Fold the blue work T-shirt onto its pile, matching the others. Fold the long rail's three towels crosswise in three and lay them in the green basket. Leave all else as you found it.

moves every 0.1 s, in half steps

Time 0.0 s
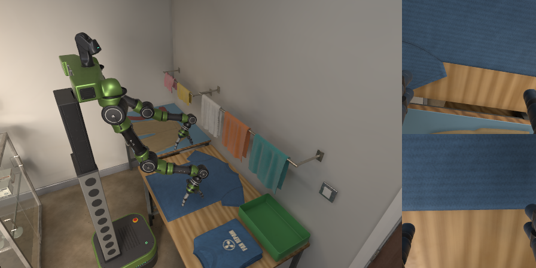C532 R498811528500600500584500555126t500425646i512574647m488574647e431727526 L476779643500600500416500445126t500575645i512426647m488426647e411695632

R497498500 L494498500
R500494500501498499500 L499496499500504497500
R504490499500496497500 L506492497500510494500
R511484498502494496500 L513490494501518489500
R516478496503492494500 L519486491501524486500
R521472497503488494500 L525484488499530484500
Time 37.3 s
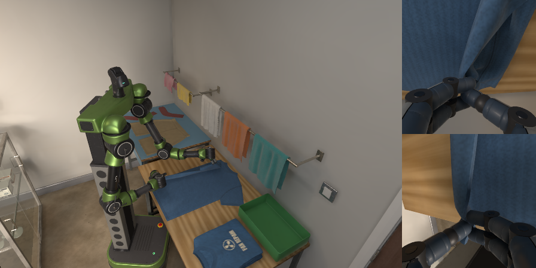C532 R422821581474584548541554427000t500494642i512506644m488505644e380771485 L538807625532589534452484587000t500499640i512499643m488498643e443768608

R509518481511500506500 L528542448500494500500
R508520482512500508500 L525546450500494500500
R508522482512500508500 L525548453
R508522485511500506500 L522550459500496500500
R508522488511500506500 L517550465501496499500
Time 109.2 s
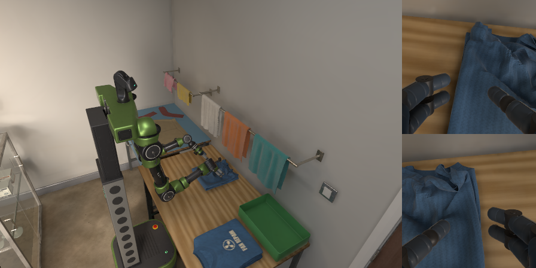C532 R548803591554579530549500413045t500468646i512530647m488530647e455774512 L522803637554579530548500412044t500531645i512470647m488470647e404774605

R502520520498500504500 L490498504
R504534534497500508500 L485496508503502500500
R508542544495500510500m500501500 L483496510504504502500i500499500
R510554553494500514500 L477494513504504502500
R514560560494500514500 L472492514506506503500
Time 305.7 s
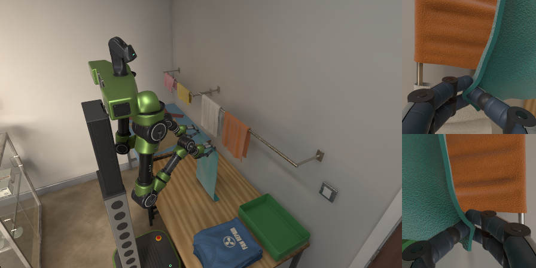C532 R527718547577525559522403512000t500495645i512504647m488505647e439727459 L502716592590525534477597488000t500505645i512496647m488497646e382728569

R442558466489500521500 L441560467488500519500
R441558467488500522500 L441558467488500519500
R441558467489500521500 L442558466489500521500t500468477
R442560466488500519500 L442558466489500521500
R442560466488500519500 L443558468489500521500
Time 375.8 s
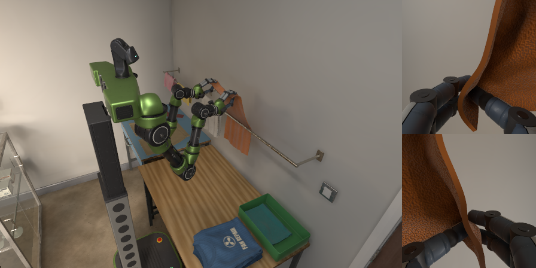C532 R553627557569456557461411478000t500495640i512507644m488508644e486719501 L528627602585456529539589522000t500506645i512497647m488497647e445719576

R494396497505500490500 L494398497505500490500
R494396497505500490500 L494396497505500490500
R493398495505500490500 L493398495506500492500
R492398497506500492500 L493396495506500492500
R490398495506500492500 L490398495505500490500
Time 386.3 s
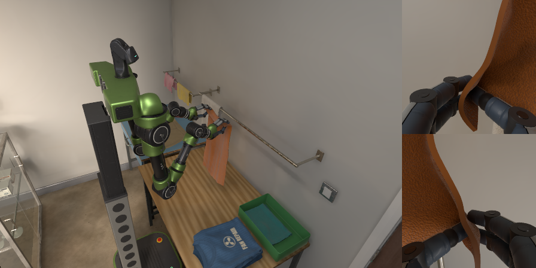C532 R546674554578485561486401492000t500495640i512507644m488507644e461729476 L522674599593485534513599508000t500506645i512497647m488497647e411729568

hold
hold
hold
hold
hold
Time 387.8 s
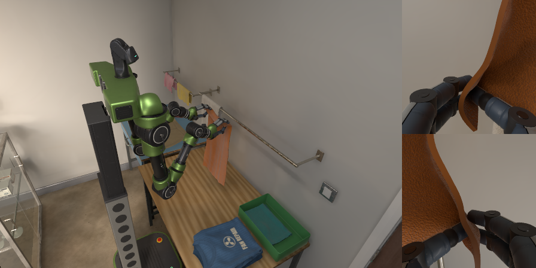C532 R546674554578485561486401492000t500495640i512507644m488507644e461729476 L522674599593485534513599508000t500506645i512497647m488497647e411729568

hold
hold
hold
hold
hold
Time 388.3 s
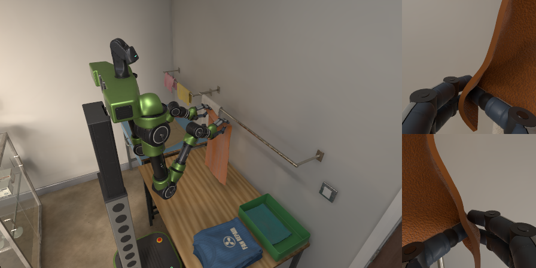C532 R546674554578485561486401492000t500495640i512507644m488507644e461729476 L522674599593485534513599508000t500506645i512497647m488497647e411729568

hold
hold
hold
hold
hold
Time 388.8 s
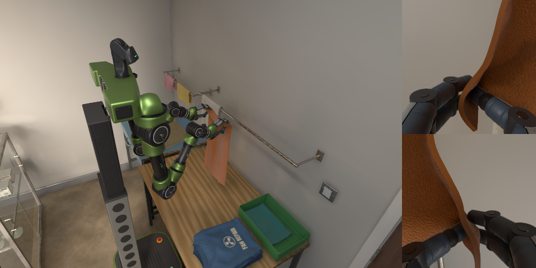C532 R546674554578485561486401492000t500495640i512507644m488507644e461729476 L522674599593485534513599508000t500506645i512497647m488497647e411729568

hold
hold
hold
hold
hold
hold
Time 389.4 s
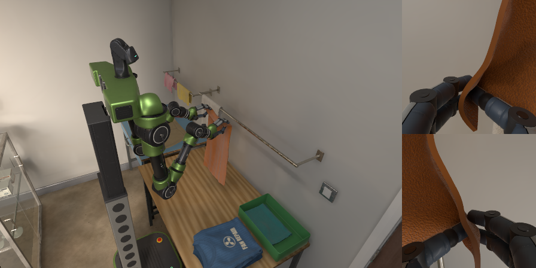C532 R546674554578485561486401492000t500495640i512507644m488507644e461729476 L522674599593485534513599508000t500506645i512497647m488497647e411729568

hold
hold
hold
hold
hold
R499500499 L497500500
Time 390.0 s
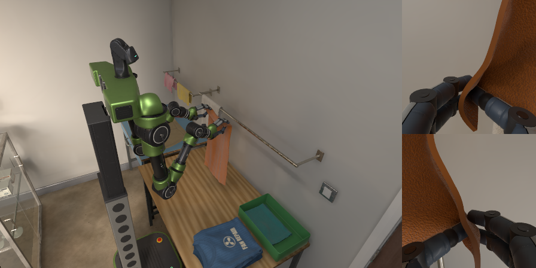C532 R546674554578485561486401492000t500495640i512507644m488507644e461729476 L522674599593485534513599508000t500506645i512497647m488497647e411729568

R497510500499500501500 L497508500499500501500
R496522498497498503500 L496520498497500503500
R496532498497498506500 L496530498497500506500
R496540496495500507500 L494536497495500507500
R494546497495500510500 L494542497495500507500
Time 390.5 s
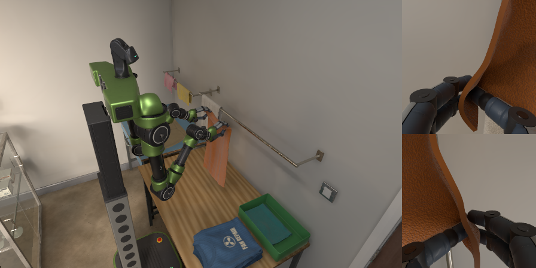C532 R546680553578488562490401494000t500495640i512507644m488507644e460730474 L521679599593488534510599506000t500506645i512497647m488497647e409730567

R493554495495500510500 L493550495494500508500
R490560495494500511500 L490558495494500511500
R489566494494500511500 L489562494492500512500
R485572492491500514500 L485568492492500512500
R483578491491500514500 L482572489491500514500
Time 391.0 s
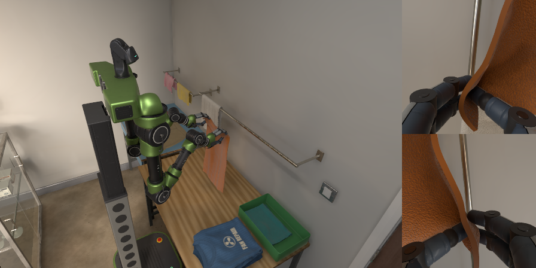C532 R545694553579498562498400499000t500495640i512507644m488507644e454730469 L520692598594498534502600501000t500506645i512497647m488497647e402730566

R477580486491500517500 L477578486491500517500
R470578482489500518500 L470578482489500518500
R464576478491500519500 L463576480489500518500
R459574475488500519500 L457574477488500519500
R455572474488500519500 L453570475489500521500
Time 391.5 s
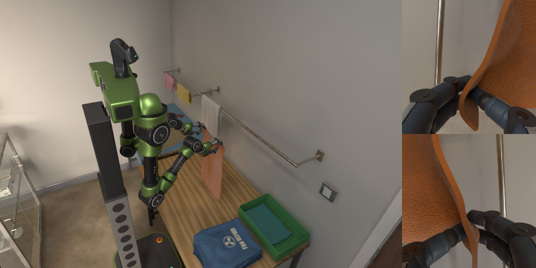C532 R538711549578513561511401506000t500495640i512507644m488507644e447729461 L513709594593512534489599493000t500505645i512497647m488497647e391729564

R450568472488500519500 L450568472489500521500
R446566471489500521500 L448566469489500521500
R445564469489500521500 L445564469488500519500
R442562466489500521500 L443560468488500519500
R441558467489500521500 L442558466489500521500
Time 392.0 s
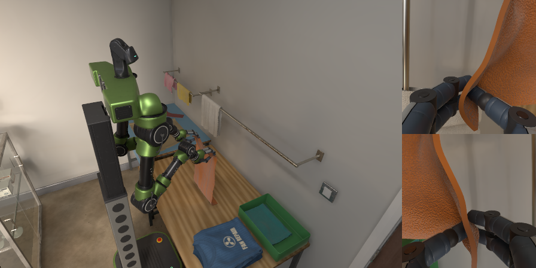C532 R527725543575529560526404514000t500495640i512507644m488507644e441727452 L502723588590529532475596485000t500505645i512497647m488497647e380727563

R441556467489500521500 L441558465489500521500
R441556467488500519500 L439558466489500521500
R442558466488498519500 L441560467488500519500
R442560466488498519500 L442560469488500519500
R442560466489500521500 L443560468488500519500
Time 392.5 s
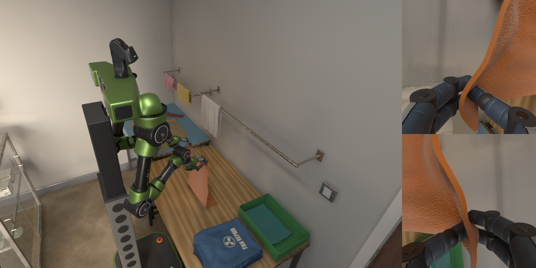C532 R514738536569544557539411522000t500495640i512506644m488507644e435724442 L489736581585544530461590478000t500505644i512497647m488497647e368724563

R442562469489500521500t500522487 L443560468489502521500
R443562468489500521500 L443562468489502521500
R445562469488500519500 L445562469489500521500t500468478
R445562469488500519500m500479489 L445562469489500518500
R445562469488500519500 L445562469489500518500
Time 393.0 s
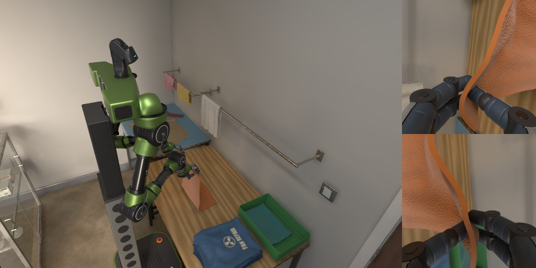C532 R502752529562558552551419529000t500496640i512507644m488507644e433720433 L477750574578558525449581472000t500505644i512497647m488497647e359720566

R446562468491500519500i500479489 L445562469489500518500
R445562469491500519500t500522486 L445562469488500519500
R445562469491500519500 L445562469488500519500
R445562469488500519500i500479488 L445562469489500521500
R446562468489500521500 L445562469489500521500
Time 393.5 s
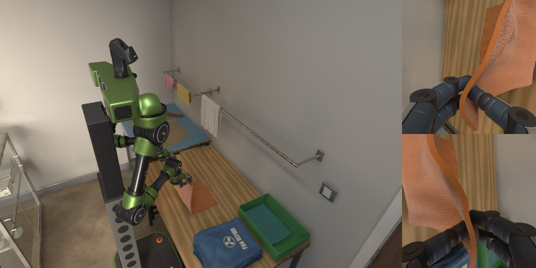C532 R490765523553570547562429534000t500496640i512506645m488507644e433717426 L465763568569570520438571465000t500505644i512497647m488497647e352716569

R446562468488498522500 L445562469489500521500
R445562469488498522500 L445562469488500522500
R445562469486500523500 L445562469486500523500
R445560469486500523500 L446560468486500523500
R448558469486500523500 L448558469486500523500
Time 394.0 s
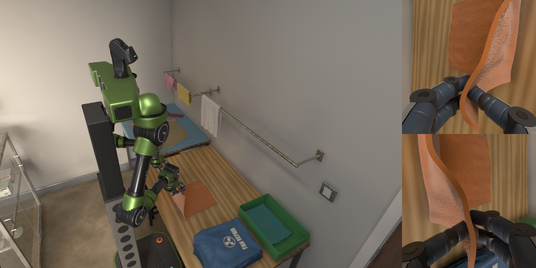C532 R478779516541582541572444540000t500496640i512506645m488507644e434715422 L453777561557581514428557460000t500505644i512497647m488497647e350714573

R449556471488500522500 L449554471488500522500
R453552472489500521500 L453552472488500522500
R457546477491500519500 L456548475488500519500
R460542477489500518500 L461544478489502518500
R466538480491500517500 L466538480491502517500
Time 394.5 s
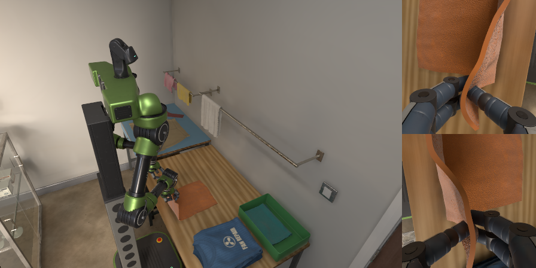C532 R468789510529590534579458544000t500496640i512506645m488507644e436714421 L443787556544589507421542456000t500505644i512497647m488497647e350714575

R468534483492500515500 L470534482491500514500
R474530486494500511500 L472528485492500512500
R478524488495500510500 L478524488494500511500
R485516492 L485516492
R493508495498500504500
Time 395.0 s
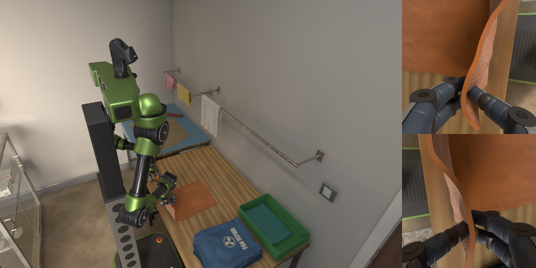C532 R463795508522593531582465545000t500496640i512506645m488507644e437715421 L438793553537593503418534454000t500504644i512497647m488497647e350714576

hold
R500500500
hold
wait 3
R503500503 L504500502
R504502502
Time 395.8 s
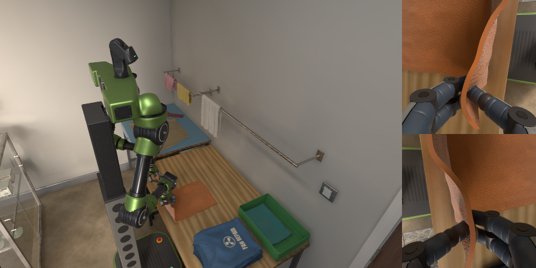C532 R463795508522593530582466545000t500496640i512506645m488507644e437715421 L438793553537593503418534454000t500504644i512497647m488497647e350714576

L504502502
hold
hold
hold
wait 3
R501508501499500501500 L501508501499500501500
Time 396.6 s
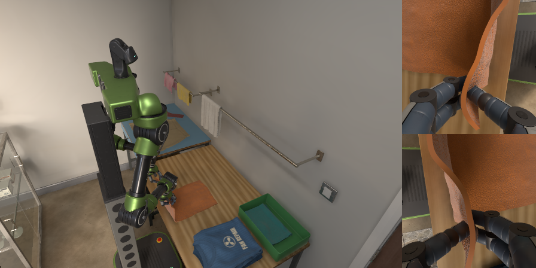C532 R464795508522593530582466545000t500496640i512506645m488507644e436715421 L439793553537593503418534454000t500504644i512497647m488497647e351715575

R504516502496500504500 L504518502498500504500
R508528503494500508500 L508528503497500508500
R511534503492500510500 L511536506497498511500
R517542506491500511500 L518544511495498513500
R522546510491500511500 L523550514494500514500
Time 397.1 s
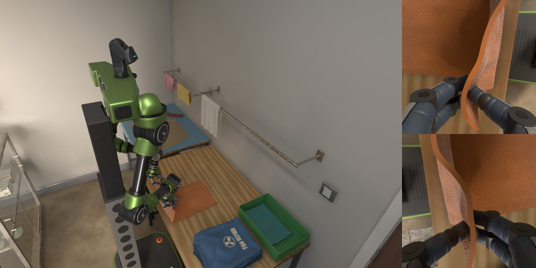C532 R466802508516595526584473547000t500496640i512506645m488507644e435718428 L441800554531595501416528453000t500504644i512497647m488497647e355718571

R529546514491500514500 L530550518494500514500
R536544516491500514500 L534548523492500515500
R539542519491500514500 L537546526492500515500
R540542520491500514500 L540544526492500515500
R540542520491500514500 L540544526492500515500
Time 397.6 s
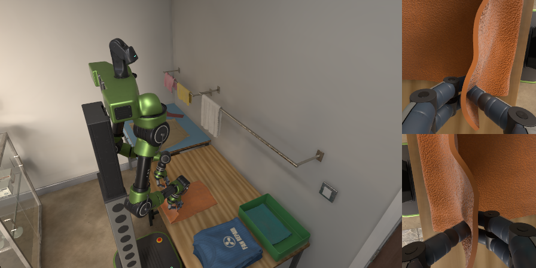C532 R473811512507598520586484548000t500496640i512506645m488507644e436724443 L448811559521598495414516452000t500504644i512497647m488497647e369724563

R540544520491500517500 L538544524491500517500
R540544520491500517500 L538544524491500517500
R540544520489500518500 L538546524489500518500
R537544520488500519500 L537546523491500519500
R536544519488500519500 L536546522489500521500
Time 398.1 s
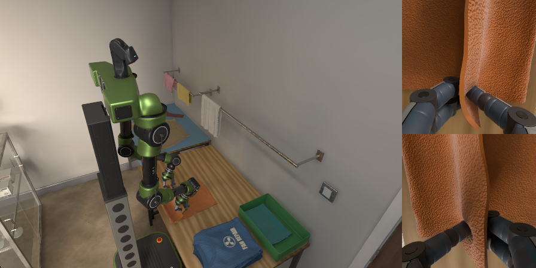C532 R481821516494599512587500549000t500496640i512506645m488507644e445729459 L456821564508599488413501451000t500504644i512497647m488497647e388729563

R530542516488500519500 L532544520491500519500
R525538513489500518500 L526540517491500519500
R518530511492500515500 L519532512492500515500
R512522508494500511500 L514524506492500512500
R506512503495500507500 L507514505
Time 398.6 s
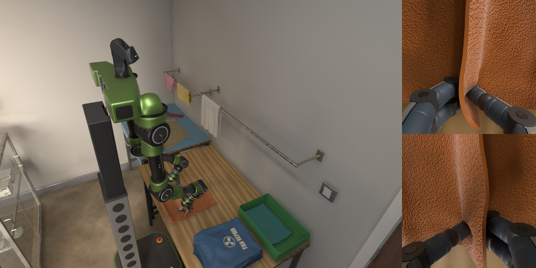C532 R486828518482598506586513549000t500496640i512506645m488507644e458730472 L461828566496598482413487452000t500504644i512497647m488497647e407730567

hold
hold
L499500499
hold
R500500500
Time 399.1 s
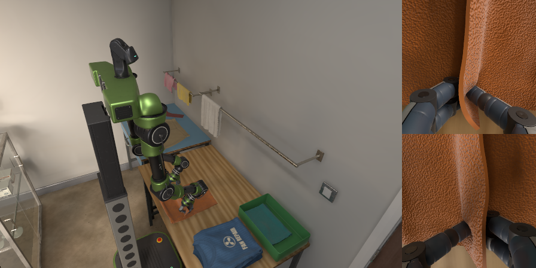C532 R486829518481598505586514548000t500496640i512506645m488507644e459730474 L461829566495598481413487452000t500504644i512497647m488497647e409730568

hold
hold
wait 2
R496498498 L496498498
hold
hold
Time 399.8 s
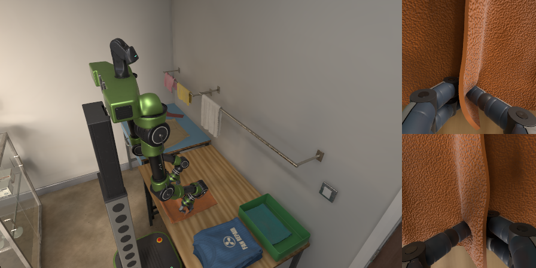C532 R486829518481598505586514548000t500496640i512506645m488507644e459730474 L461829566495598481413487452000t500504644i512497647m488497647e409730567

hold
R500500500 L501500501i500528482m500527483
R504500502501500499500t500514492i500486493m500485493 L504500502501500499500t500477485i500521487m500520488
R508500503503500497500t500500501i500499499m500498499 L507498505503500497500t500497497i500502496m500502497
R508498503t500488505i500509502m500508502 L507498505t500504501i500496499m500496499
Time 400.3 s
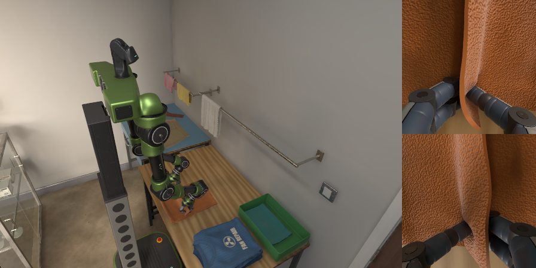C532 R486829519482598506586513549000t500496641i512507645m488507644e460730474 L462829567496598482413487452000t500504644i512497647m488496647e409730568

R507498505502500496500t500484505i500513502m500512502 L507498505502500496500t500515502i500486499m500486500
R507498505502502496500t500484505m500510502 L508498506502500496500t500511503i500491500m500492501
R508498506502500496500t500488502i500510501m500510501 L510498505502500496500t500518502i500485499m500485500
R507498505502500496500t500496500i500504500m500504500 L508498503503500497500t500505500i500495500m500495500
R507498505502500496500t500495500i500505500m500506500 L508498503503500497500t500509500i500491501m500490500
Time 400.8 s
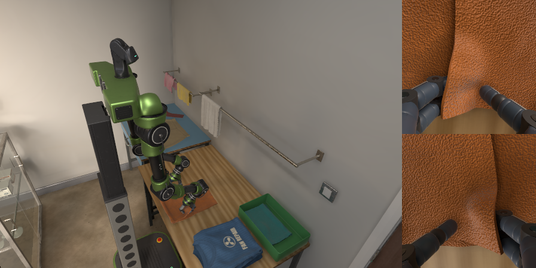C532 R489829520485599507587510549026t500478646i512521647m488520646e460730474 L464829568498599483413490452023t500521646i512481646m488481647e409730568

R507498505502500496500t500498500 L507498505502500496500t500502500i500497501m500496500
R508498503503500497500t500495500i500506500m500506500 L507498505502500496500t500507500i500493500m500493500
R508498503503500497500i500503500m500503500 L507498505502500496500t500503500i500496500m500497500
R510498505503500497500t500494500i500506500m500506500 L507498505502500496500t500507500i500493500m500493500
R508498506502500496500t500497500i500503500m500503500 L510498505502500496500t500503500i500496500m500497500
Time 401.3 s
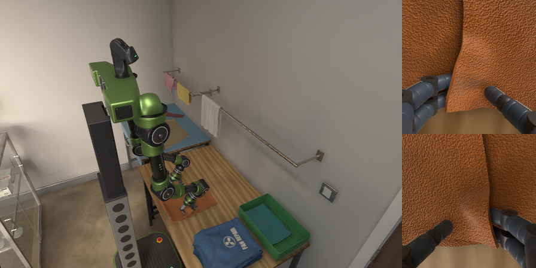C532 R490828521486599509587508549036t500473646i512526647m488526647e460730474 L466828569501599484413493452035t500527646i512475647m488475647e409730568

R508498506502500496500t500494500i500506500m500506500 L510498505503500497500t500506500i500493500m500493500
R507498505502500496500t500497500i500503500m500503500 L508496503503500497500t500503500i500497500m500497500
R507496505502500496500t500494500i500506500m500506500 L507496505503500497500t500507500i500493500m500493500
R507496505502500496500 L507496505502500496500
hold
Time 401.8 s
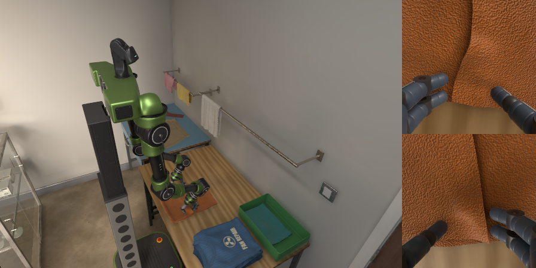C532 R493828522490599510587504549051t500465646i512533647m488533647e460730474 L468828570503599486413496452052t500535646i512466647m488466647e410730568

R501498501501500499500
hold
L499500499
R499500499
hold
R494496497499500499500 L497494497501500499500
R490486495499500496500 L492486494504500499500
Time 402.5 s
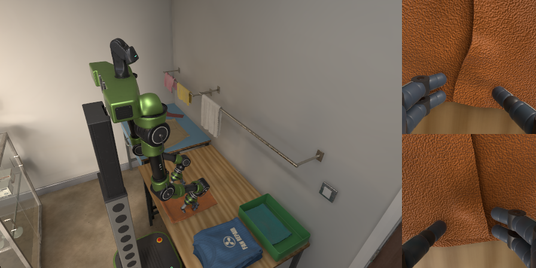C532 R493828522490599510587504549053t500464646i512534647m488534647e460730474 L468828570504599486413497452054t500536646i512465647m488465647e409730568

R483476491497500494500 L485476489507500499500
R475470487498500491500 L478470485510500499500
R467470481496500490500 L468470480510500499500
R456474475499500490500 L457474474509500498500
R448480469500500492500 L448480469507500496500
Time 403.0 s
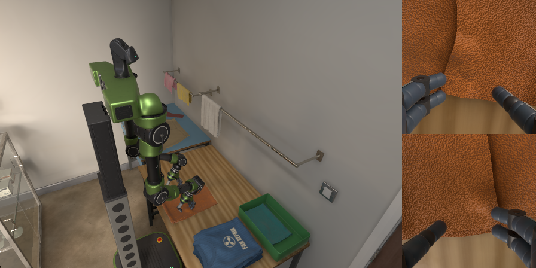C532 R487822519497600508587499549053t500464646i512534647m488534647e452730466 L462822567505600493413501451054t500536646i512465647m488465647e400730565

R442486469502500493500 L441486465504500496500
R441490467503500494500 L438490464503500494500
R441494467503500494500 L437494463503500494500
R441498465503500494500 L435498464503500494500
R441502465504500496500 L435502464503500494500
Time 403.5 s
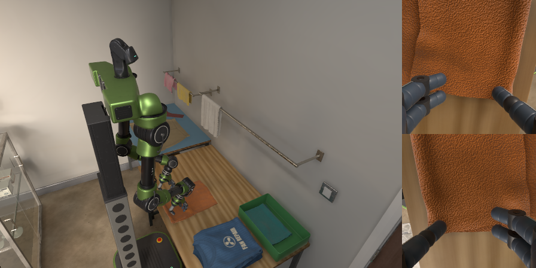C532 R474821512501599510587494549053t500464646i512534647m488534647e443728454 L449821559509600496413506452054t500536646i512465647m488465647e383728564

R442506466504500496500 L436506466502500493500
R443510468504500496500 L439512466502500493500
R449518471503500494500 L446518471503500494500
R460526477503500494500 L459526475502500496500
R472532485 L472530485502500496500
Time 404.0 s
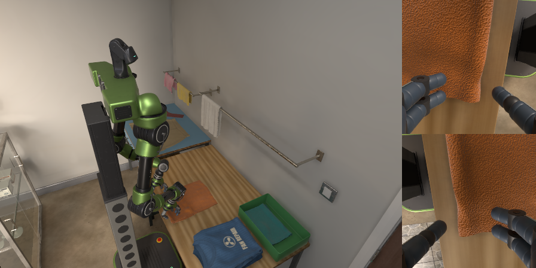C532 R464824506505599512587489548053t500464646i512534647m488534647e440725443 L438824553513599498413510452054t500536646i512465647m488465647e372725567

R486532491 L485532492
R493526495501500499500 L492526497
L499516499
hold
R500502500
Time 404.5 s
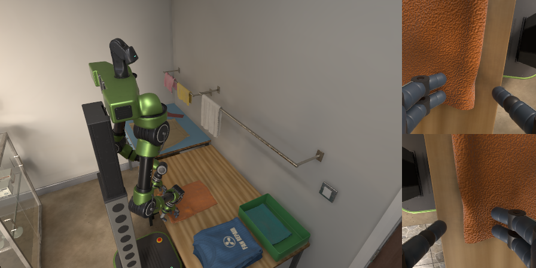C532 R463828506506599513587488548053t500464646i512534647m488534647e441725442 L437828553514599498413511452054t500536646i512465647m488465647e372725568

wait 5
R501500501 L500500500
hold
hold
L500500500
hold
hold
R499506501499500501500 L500506500
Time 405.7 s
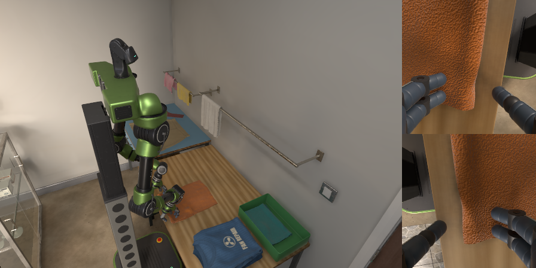C532 R463828506506599513587488548053t500464646i512534647m488534647e441725443 L437828553514599498413511452054t500536646i512465647m488465647e372725568

R499512501 L500512500
R499516501 L500516500
R499516499 L500516500
L500512500
R500506500t500501500i500499500m500499500 L500508500t500499500
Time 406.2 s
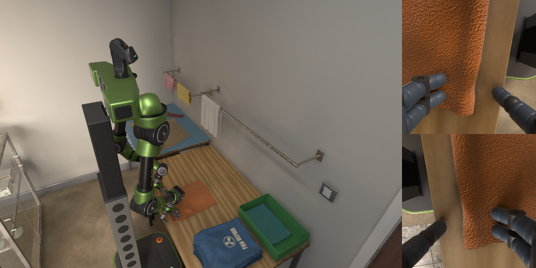C532 R463831506505599513587489548053t500465646i512534647m488534647e442726444 L437831553514599498413511452054t500536646i512465647m488465647e374726568

R501504501t500505499i500496499m500496499 L501506501t500494499i500504499m500504499
R504504502t500511498i500491499m500492499 L503504503t500487497i500510498m500510498
R506504503501502499500t500521494i500484496m500484497 L507504505500500497500t500476493i500519496m500519496
R506502503503502497500t500523493i500481496m500481496 Lt500474491i500521495m500522495
R506500503t500521493i500481495m500481495 L506500503502500496500t500479492i500519495m500519495
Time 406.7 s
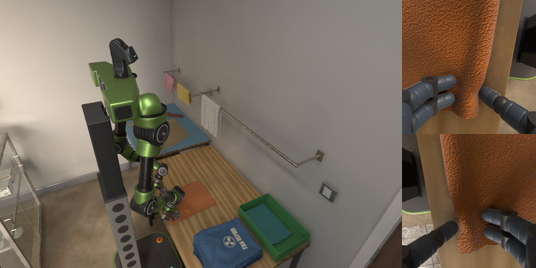C532 R463831506506599513587489548029t500479642i512524645m488525645e442726445 L438831553514599498413511452026t500520642i512477644m488476644e374726567

R504500502502500496500t500492504i500505502m500504502 L504500502t500510505i500494503m500495503
R504500502t500484506m500510504 L504500502502500496500t500519509m500487505
R504500502502500496500t500483507i500511504m500512505 L506500503502500496500t500521509i500488505m500486506
R506500503t500494502m500508503 L506500503t500508503m500490503
R506502503503500497500t500501501i500498501m500500502 L506502503503500497500t500500501i500501501m500499502
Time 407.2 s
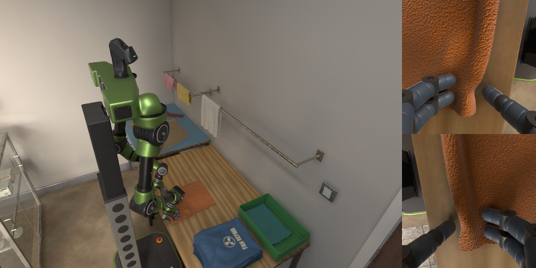C532 R464831507508599514587486548032t500475645i512524646m488525647e442726444 L439831554517599499414515452032t500524645i512476647m488474647e374726567

R506502503503500494500t500507499i500495499m500494499 L506504503503500494500t500494499i500504499m500505499
R507502505506500492500t500516494i500487496m500486495 L506504503506500492500t500486496i500511497m500513497
R506502503506500489500t500526489i500480493m500478492 L506504503506500489500t500476490i500519493m500521492
R504500502508500488500t500529484i500476490m500474489 L503500503506500486500t500476489i500520493m500522492
R503500500508500485500t500522488i500480492m500479492 L501500501508500485500t500475486i500522491m500523490
